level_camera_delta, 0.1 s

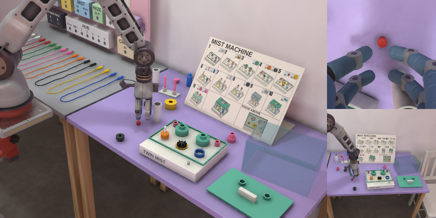R -55 823 1281, -1 100 -1, 8 1 100, 20, tips 19 -19 146, 18 17 146, -18 17 145, -18 -17 145. Base. Camera 1634, 1 53 85, 100 -3 0

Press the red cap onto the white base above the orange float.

R499507500500500500508t500497501i500505501m500504501r500496501
